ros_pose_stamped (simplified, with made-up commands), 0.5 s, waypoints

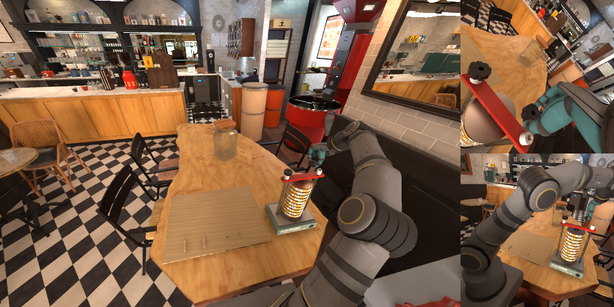R 489 -321 376, 1 0 -100, 99 12 1, 16, tips 13 19 104, 13 57 105, 5 37 53. Base. Camera 26 140 789, 81 -17 -56, -20 -98 0
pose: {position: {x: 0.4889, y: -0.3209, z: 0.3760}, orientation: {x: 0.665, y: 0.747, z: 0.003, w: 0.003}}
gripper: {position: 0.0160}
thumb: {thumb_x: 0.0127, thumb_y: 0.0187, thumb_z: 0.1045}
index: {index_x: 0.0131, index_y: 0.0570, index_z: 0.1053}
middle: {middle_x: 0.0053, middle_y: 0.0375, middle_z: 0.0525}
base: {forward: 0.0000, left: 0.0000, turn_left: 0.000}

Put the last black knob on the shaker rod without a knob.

pose: {position: {x: 0.4676, y: -0.3550, z: 0.3700}, orientation: {x: 0.664, y: 0.747, z: 0.000, w: 0.000}}
gripper: {position: 0.0008}
thumb: {thumb_x: 0.0138, thumb_y: 0.0356, thumb_z: 0.1003}
index: {index_x: 0.0151, index_y: 0.0415, index_z: 0.1011}
middle: {middle_x: 0.0053, middle_y: 0.0375, middle_z: 0.0524}
base: {forward: 0.0002, left: -0.0001, turn_left: 0.000}
